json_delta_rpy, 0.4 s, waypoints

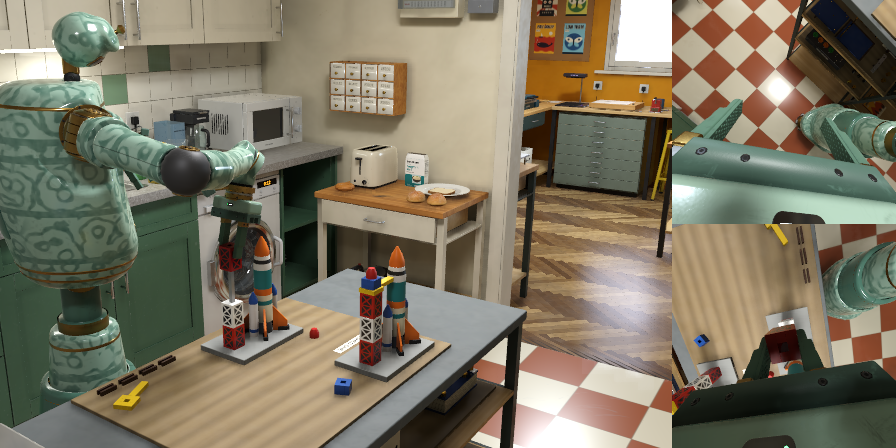R 300 -334 258, -24 -13 -96, -49 87 0, 35. L 264 443 271, 43 -25 -87, -51 -86 0, 110. Base. Camera -154 -1830 759, 42 87 -27, 90 -43 0

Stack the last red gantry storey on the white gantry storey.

{"right": {"position": {"x": 0.0, "y": 0.0, "z": -14.0}, "rotation": {"roll": -0.1, "pitch": -0.1, "yaw": 0.0}, "grip": 0.00}, "left": {"position": {"x": 0.4, "y": -0.1, "z": 0.6}}, "base": {"forward": -0.1, "left": -0.4, "turn_left": 0.1}}
